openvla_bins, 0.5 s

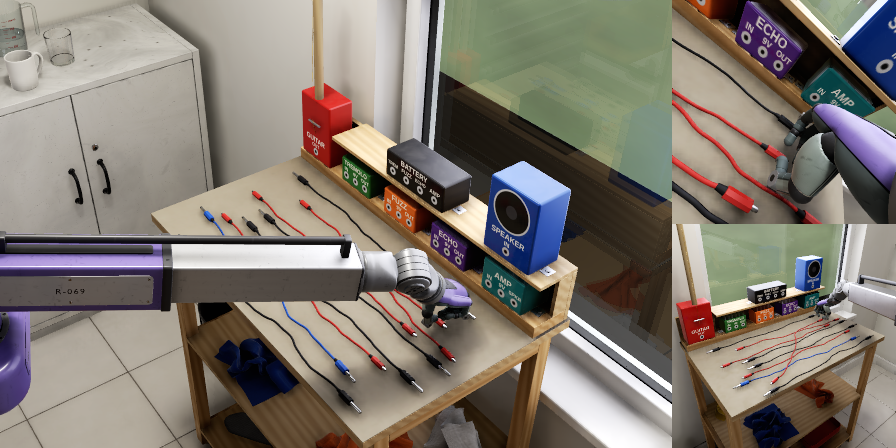R 211 192 1726, -2 78 63, 80 -37 47, 4, tips 18 31 104, 18 64 105, 6 36 86, -8 31 79, -18 32 70. Base. Camera 2053, 0 -80 -61

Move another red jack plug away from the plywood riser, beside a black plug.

127 139 139 128 128 128 11 128 128 128 128 128 128 128 128 128 128 128 128 128 128 128 128 128 128
